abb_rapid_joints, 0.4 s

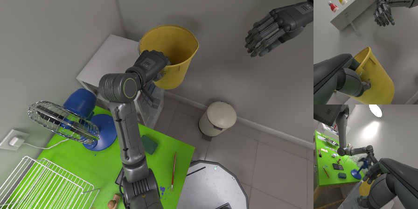R joints 29 36 107 -80 91 135, 549 -218 1153, 1 43 -90, 1 90 43, 44, tips 18 25 149, 25 86 149, 5 87 149, -15 87 144, -33 89 130. L joints 26 10 112 49 -82 -30, 647 111 1081, 29 -29 -91, -50 77 -40, 0, tips 19 -52 147, 25 -69 148, 5 -63 149, -15 -64 145, -32 -67 130. Torso joints 867. Camera 323 241 1542, 40 -12 -91, -37 -93 -4
T_ROB_R: MoveAbsJ [29.3,35.8,107.0,-79.9,91.1,135.5], vmax, fine, tool0;
T_ROB_R: g_MoveTo 43.6;
T_ROB_R: Set_thumb [17.9,25.1,148.5];
T_ROB_R: Set_index [25.1,86.4,149.4];
T_ROB_R: Set_middle [4.8,86.8,149.1];
T_ROB_R: Set_ring [-14.8,87.4,144.4];
T_ROB_R: Set_little [-32.7,89.3,130.0];
T_ROB_L: MoveAbsJ [26.0,10.5,112.4,48.8,-82.5,-30.5], vmax, fine, tool0;
T_ROB_L: g_MoveTo 0.0;
T_ROB_L: Set_thumb [19.2,-51.6,146.8];
T_ROB_L: Set_index [25.0,-69.4,147.8];
T_ROB_L: Set_middle [4.8,-63.1,148.9];
T_ROB_L: Set_ring [-14.8,-63.9,144.5];
T_ROB_L: Set_little [-32.2,-66.7,129.5];
Set_torso [867.3];

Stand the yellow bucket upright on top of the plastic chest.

T_ROB_R: MoveAbsJ [28.6,38.4,105.8,-78.1,90.7,133.7], vmax, fine, tool0;
T_ROB_R: g_MoveTo 43.8;
T_ROB_R: Set_thumb [18.0,25.0,148.5];
T_ROB_R: Set_middle [4.6,87.1,149.1];
T_ROB_R: Set_ring [-14.8,87.5,144.4];
T_ROB_R: Set_little [-32.8,88.7,130.0];
T_ROB_L: MoveAbsJ [28.8,6.1,109.3,22.3,-76.2,-14.5], vmax, fine, tool0;
T_ROB_L: g_MoveTo 0.2;
T_ROB_L: Set_thumb [18.9,-78.2,134.0];
T_ROB_L: Set_index [24.4,-54.6,141.8];
T_ROB_L: Set_middle [5.7,-51.3,142.1];
T_ROB_L: Set_ring [-14.8,-63.8,144.5];
T_ROB_L: Set_little [-31.6,-66.0,129.7];
